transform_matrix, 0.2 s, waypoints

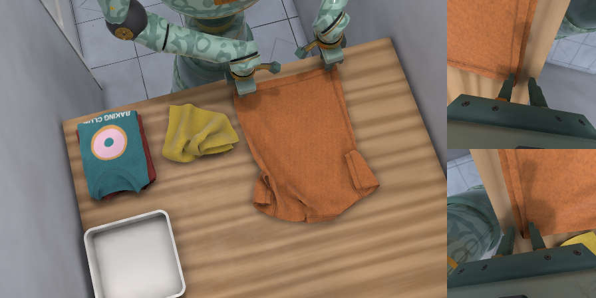R 212 20 23, -1 0 -100, 100 -1 -1, 30. L 201 278 24, 8 12 -99, -100 1 -8, 30. Base. Camera 697 -149 1302, -24 6 -97, 26 96 -1
right matrix: 0.006 1.000 -0.012 0.212 1.000 -0.006 -0.004 0.020 -0.004 -0.012 -1.000 0.023; gripper: 0.030
left matrix: 0.000 -0.997 0.081 0.201 -0.993 0.010 0.121 0.278 -0.121 -0.080 -0.989 0.024; gripper: 0.030
base: 0.000 0.000 0.000

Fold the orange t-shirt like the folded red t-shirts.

right matrix: 0.004 0.999 -0.045 0.204 1.000 -0.004 -0.007 0.020 -0.008 -0.045 -0.999 0.022
left matrix: -0.002 -0.998 0.065 0.194 -0.993 0.010 0.115 0.279 -0.116 -0.064 -0.991 0.024
